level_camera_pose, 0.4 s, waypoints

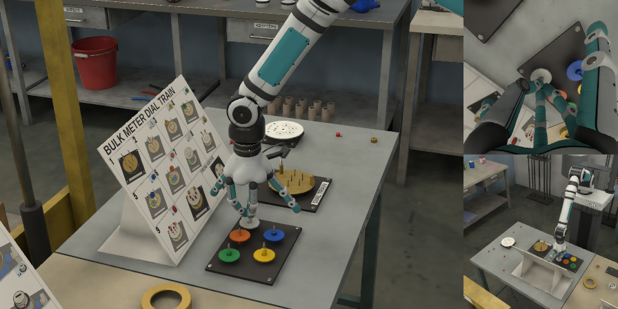R 9 793 1215, 0 100 0, -40 0 -92, 1, tips 0 -7 146, 101 -33 139, 7 8 147, -5 6 146, -101 -33 139. Base. Camera 852, -2 47 88, 100 4 0
R502698554500600500460500408001t500500500i500500500m500500500r500500500l500500500 B500500500

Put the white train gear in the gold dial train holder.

R508685562500600500460500408000t500503498i501500499m497496497r502498499
